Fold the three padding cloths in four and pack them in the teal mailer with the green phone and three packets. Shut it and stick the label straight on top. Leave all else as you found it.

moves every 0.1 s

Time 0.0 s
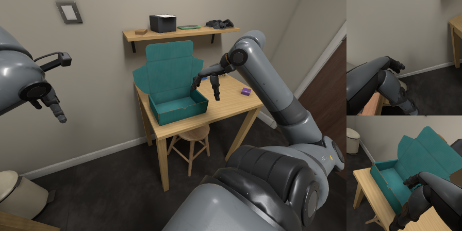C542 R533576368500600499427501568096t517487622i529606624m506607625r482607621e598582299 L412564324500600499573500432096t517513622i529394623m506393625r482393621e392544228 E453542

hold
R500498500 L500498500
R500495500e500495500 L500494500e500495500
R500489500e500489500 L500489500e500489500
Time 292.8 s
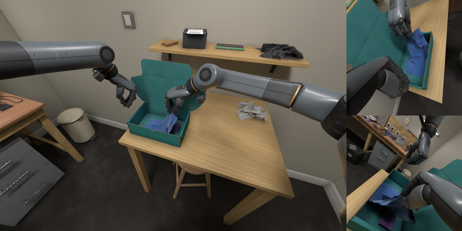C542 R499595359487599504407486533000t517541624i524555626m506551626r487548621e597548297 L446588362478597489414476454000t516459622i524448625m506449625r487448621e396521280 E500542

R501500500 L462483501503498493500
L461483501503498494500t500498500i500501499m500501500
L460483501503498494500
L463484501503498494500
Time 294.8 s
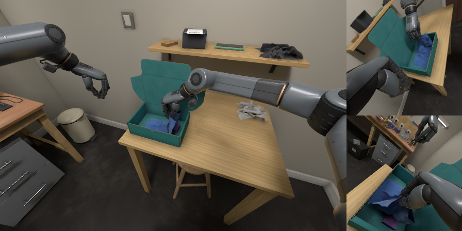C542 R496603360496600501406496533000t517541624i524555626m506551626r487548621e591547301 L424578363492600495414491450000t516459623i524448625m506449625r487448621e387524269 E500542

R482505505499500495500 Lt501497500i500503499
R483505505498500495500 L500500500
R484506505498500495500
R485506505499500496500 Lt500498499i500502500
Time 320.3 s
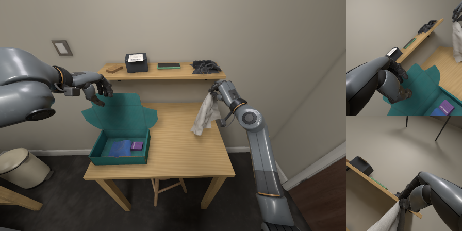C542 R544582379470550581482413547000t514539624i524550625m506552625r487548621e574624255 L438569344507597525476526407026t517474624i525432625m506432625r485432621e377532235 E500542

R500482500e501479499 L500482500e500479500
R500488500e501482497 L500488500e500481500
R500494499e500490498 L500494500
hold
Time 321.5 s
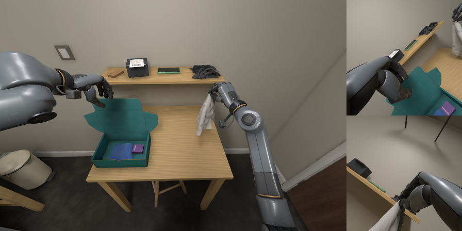C542 R544584379470550581482413547000t514539624i524550625m506552625r487548621e574623254 L438571344506597525476526407026t517474624i525432625m506432625r485432621e377530235 E500542

hold
R500500500
hold
hold
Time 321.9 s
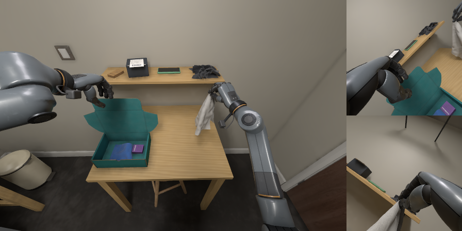C542 R544584379470550581482413547000t514539624i524550625m506552625r487548621e574623254 L438571344506597525476526407026t517474624i525432625m506432625r485432621e377530235 E500542

hold
hold
hold
hold
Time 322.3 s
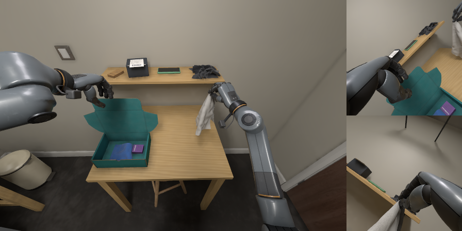C542 R544584379470550581482413547000t514539624i524550625m506552625r487548621e574623254 L438571344506597525476526407026t517474624i525432625m506432625r485432621e377530235 E500542

hold
hold
hold
hold
hold
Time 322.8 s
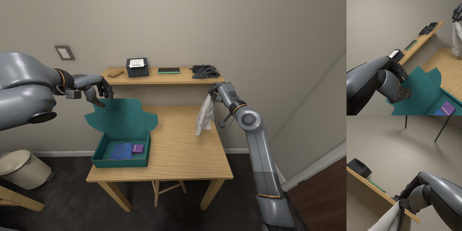C542 R544584379470550581482413547000t514539624i524550625m506552625r487548621e574623254 L438571344506597525476526407026t517474624i525432625m506432625r485432621e377530235 E500542

hold
hold
hold
hold
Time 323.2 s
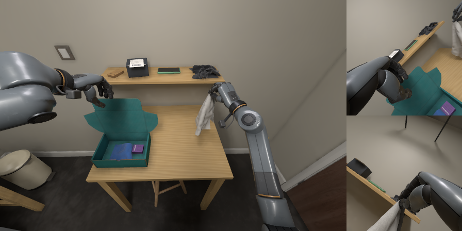C542 R544584379470550581482413547000t514539624i524550625m506552625r487548621e574623254 L438571344506597525476526407026t517474624i525432625m506432625r485432621e377530235 E500542

hold
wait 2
R500500501
R500500503 B498500500
R500499504 B496500500
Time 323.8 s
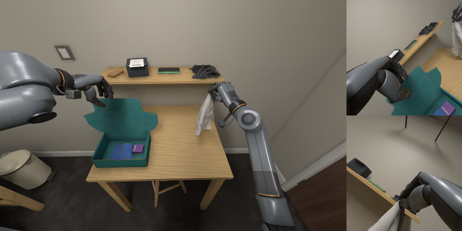C542 R544584380470550581482413547000t514539624i524550625m506552625r487548621e574623255 L438571344506597525476526407026t517474624i525432625m506432625r485432621e377530235 E500542

R500499505 B494500500
R500499507 B492500500
R500499509 B490500501
R500500510 B489500501
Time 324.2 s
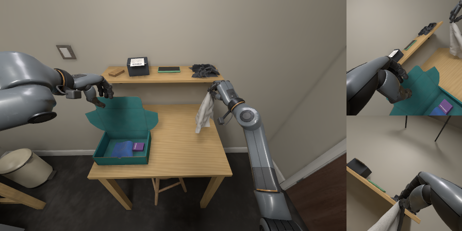C542 R544584383470550581482413547000t514539624i524550625m506552625r487548621e574622258 L438571344506597525476526407026t517474624i525432625m506432625r485432621e377530235 E500542

R500499511 B488500500
R500499513 B486500500
R500500514 B485500500
R500499514500500500500 B485500500
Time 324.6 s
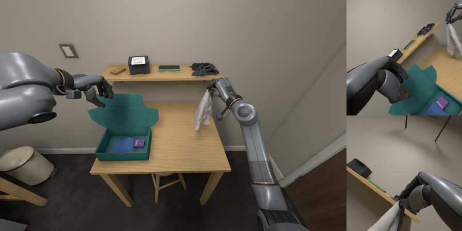C542 R544584388470550581482413547000t514539624i524550625m506552625r487548621e574621262 L438571344506597525476526407026t517474624i525432625m506432625r485432621e377530235 E500542

R500499515 B485500500
R500500516 B484500500
R500500516 B484500500
R500500515 B484500500
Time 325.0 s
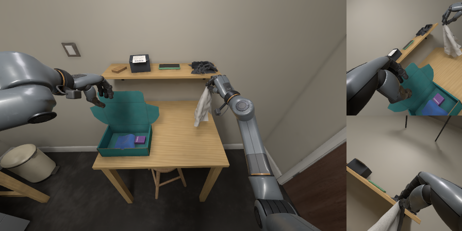C542 R544584396469550581482413547000t514539624i524550625m506552625r487548621e573618269 L438571344506597525476526407026t517474624i525432625m506432625r485432621e377530236 E500542

R500500515 B485500500
R500500515 B485500500
R500500514 B486500500
R500500512 B487500500
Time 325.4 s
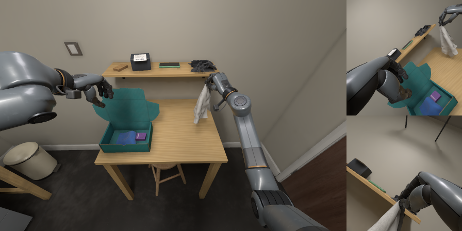C542 R544584403470550581482413547000t514539624i524550625m506552625r487548621e572615274 L438571344506597525476526407026t517474624i525432625m506432625r485432621e377530235 E500542

R500500511 B489500500
R500500510 B490500500
R500500508 B492500500
R500500506 B494500500
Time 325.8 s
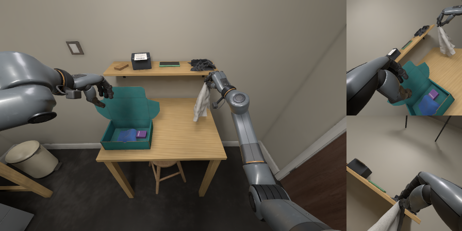C542 R544584407470550581482413547000t514539624i524550625m506552625r487548621e571613277 L438571344506597525476526407026t517474624i525432625m506432625r485432621e377530235 E500542

R500500504 B495500500
R499500503
hold
hold
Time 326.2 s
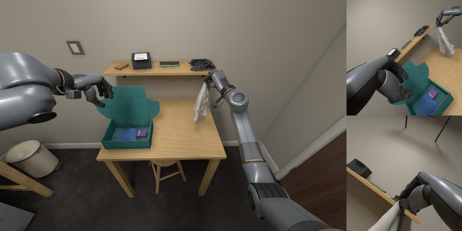C542 R544583408470550581482413547000t514539624i524550625m506552625r487548621e570613278 L438571344506597525476526407026t517474624i525432625m506432625r485432621e377530235 E500542

hold
hold
hold
hold
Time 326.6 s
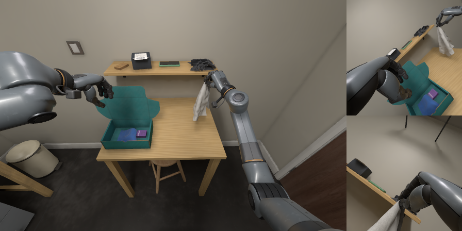C542 R544584407470550581482413547000t514539624i524550625m506552625r487548621e570613278 L438571344506597525476526407026t517474624i525432625m506432625r485432621e377530235 E500542

hold
hold
hold
hold
hold
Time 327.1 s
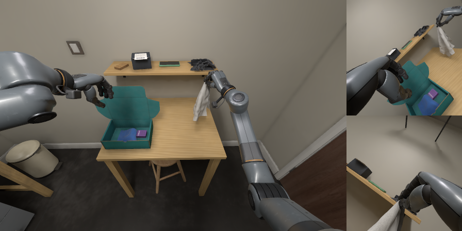C542 R544584407470550581482413547000t514539624i524550625m506552625r487548621e570613278 L438571344506597525476526407026t517474624i525432625m506432625r485432621e377530235 E500542

hold
hold
hold
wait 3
R500499500e515496500
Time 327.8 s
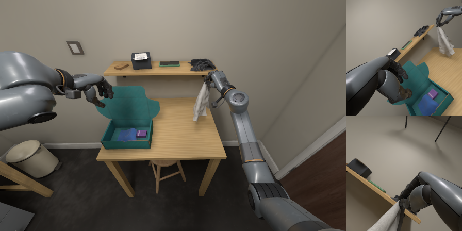C542 R544583407470550581482413547000t514539624i524550625m506552625r487548621e570613278 L438571344507597525476526407026t517474624i525432625m506432625r485432621e377530235 E500542

Re528491499
Re531488499
Re528488500
Re524488500
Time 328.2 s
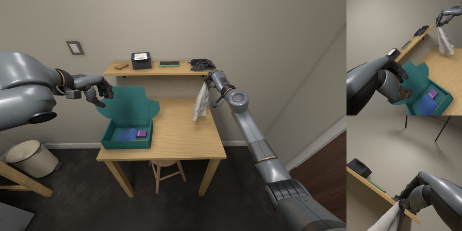C542 R544584408470550581482414547000t514539624i524550625m506552625r487548621e582608278 L438571344506597525476526407026t517474624i525432625m506432625r485432621e376530235 E500542

R499499500e520488501
R493495500499500499500e532473505 L504504501500498497500t500503500i500498500m500497500r500498500
R494495499498502499500e549449508 L511509502500496493500
R497494497498502500500e549437508 L515512503499495490500m500498500r500498500
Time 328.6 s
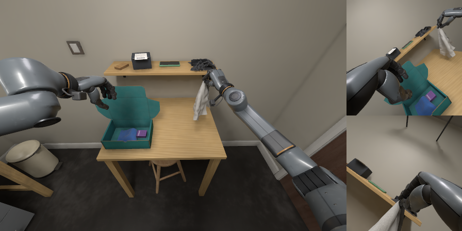C542 R543582407472552581483415549000t514539624i524550625m506552625r487548621e598595280 L442573345512596525481527406030t517476624i526430625m506429625r485430621e377530236 E500542

R502498497496503500500e535440507 L516513504499494489500
R503500498495505499500 L515513504500494490500
R502501498494506498500 L515513503500494490500
R499499498493506499500 L514513503500494490500
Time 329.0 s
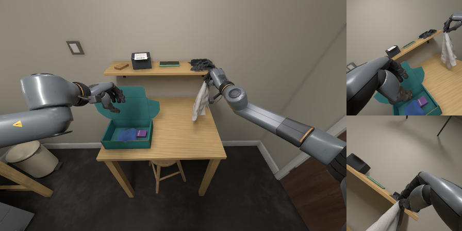C542 R544582406478558578486419556000t514539624i524550625m506552625r487548621e608574283 L449579346524593526494528404031t517477624i526430625m506429625r485429621e377530241 E500542

R500498498493507499500 L515513503500494489500e502497512
R500498498493507499500 L515513503500494489500
R500497497493507499500 L516512503500495490500
R499496497492507498500 L516514503499495490500
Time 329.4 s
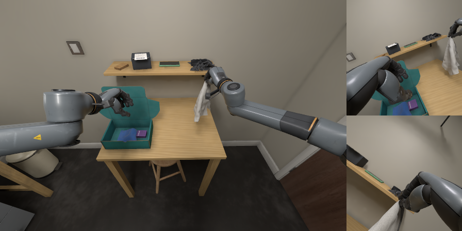C542 R544581405487566574491425566000t514539624i524550625m506552625r487548621e609563285 L456585348536589528507528404031t517477624i526430625m506429625r485429621e377529247 E500542

R498496498492508498500 L515513503499494489500
R499496498492508499500 L515513503500494489500
R499496497492508499500 L516513503500494489500
R499496496492509499500 L516513503500494489500
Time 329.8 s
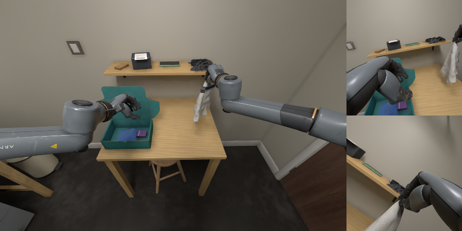C542 R544580404497575566498434575000t514539624i524550625m506552625r487548621e608556287 L463590349547582532520525405031t517477624i526430625m506429625r485429621e379531255 E500542

R498496496492510501500e492487508 L516513503500494490500
R499496497492511502500e493486508 L516513503499494490500
R499496497493511502500e491490509 L515513503499494489500e506506520
R499495497493511503500 L515513503500494489500
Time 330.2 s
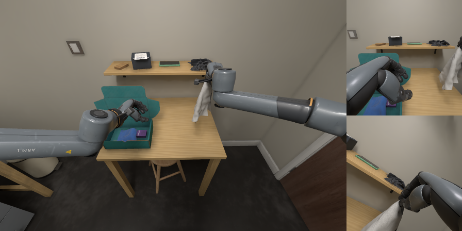C542 R544578402505582557513443581000t514540624i524550625m506552625r487548621e604550291 L470595351556574536532521408031t517477624i526430625m506429625r485429621e381533264 E500542

R499496496492511503500 L516513503500494490500
R499496496492512503500 L515513502501494491500
R499495496493512503500 L515512501502495492500e504520517
R499496496492512503500 L515511501503495493500e505525517
